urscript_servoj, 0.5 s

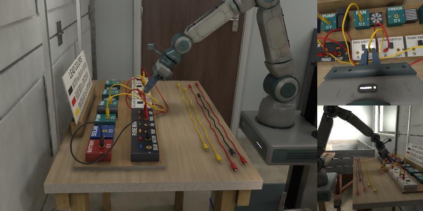R joints -5 15 -2 113 -3 17 5, 619 25 870, 57 1 -82, 1 -100 0, 11. Torso joints 329. Base. Camera 672 1223 1266, -8 -93 -36, -100 7 3
servoj([-0.0799, 0.2542, -0.0303, 1.9781, -0.0529, 0.3005, 0.0908])
rq_move(230)
set_torso([0.329])
set_base([0.000, 0.000, 0.0000])

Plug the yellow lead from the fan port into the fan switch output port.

servoj([-0.0841, 0.2860, -0.0348, 2.0068, -0.0564, 0.2408, 0.0974])
rq_move(255)
set_base([0.000, 0.000, 0.0002])
